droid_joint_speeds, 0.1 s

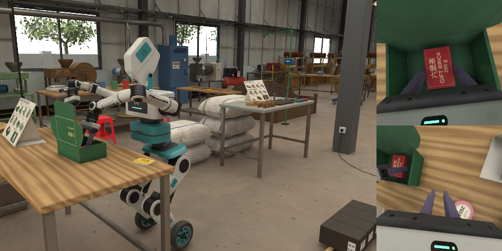R joints 131 70 -114 109 -70 79 -143, 461 -293 144, 26 25 -93, 4 -97 -25, 27. L joints 114 6 -116 89 -91 64 -97, 549 -8 37, 42 0 -91, 0 -100 0, 84. Torso joints 228. Base. Camera 1410 1633 556, -72 -67 -21, -68 73 0

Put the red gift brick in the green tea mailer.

[0.14, 0.54, 0.00, 0.49, -0.46, 0.46, 0.11, 0.56, -0.09, -0.03, -0.06, -0.05, -0.06, -0.06, 0.01, 0.15, 0.000, 0.000, 0.000, 0.00]
